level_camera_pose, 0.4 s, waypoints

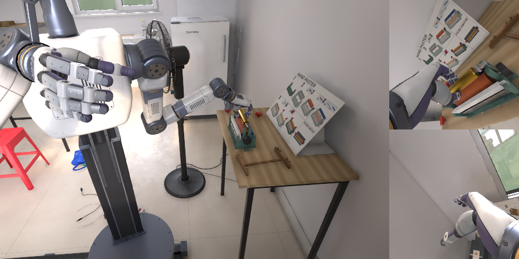R -110 104 307, 98 22 -3, 1 -19 -98, 96, tips 15 -12 123, 21 106 124, 4 106 125, -13 107 122, -28 104 102. L 223 554 1002, 12 94 32, -99 16 -7, 22, tips 15 -27 124, 25 -63 125, 6 -64 125, -10 -42 56, -22 -42 51. Camera 685, -2 53 85, 100 3 0
R472526327598522497501481402096t500500500i500500500m500500500r500500500l500500500 L556638501512594532401516493022t500500500i500500500m500500500r500500500l500500500

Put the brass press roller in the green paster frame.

L556643500512594532402516492007t504469488i497516495m500514494l501500501
